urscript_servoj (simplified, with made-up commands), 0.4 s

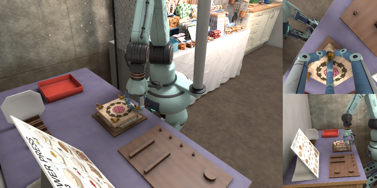R joints -30 -2 133 -9 40 26, 266 154 66, 0 0 -100, 98 18 0, 26, tips 0 -20 147, 19 11 146, -18 10 147. Torso joints 149. Base. Camera 690 650 560, -56 -62 -54, -75 66 1
servoj([-0.5190, -0.0314, 2.3127, -0.1648, 0.6919, 0.4585])
rq_move(208)
set_thumb([0.000, -0.020, 0.147])
set_index([0.019, 0.011, 0.146])
set_middle([-0.018, 0.010, 0.147])
set_torso([0.149])
set_base([0.000, 0.000, 0.0000])

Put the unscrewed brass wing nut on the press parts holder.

servoj([-0.5178, -0.0335, 2.3142, -0.1635, 0.6902, 0.4585])
rq_move(255)
set_thumb([0.000, -0.012, 0.147])
set_index([0.013, 0.007, 0.146])
set_middle([-0.010, 0.006, 0.147])
set_base([0.000, 0.000, -0.0001])
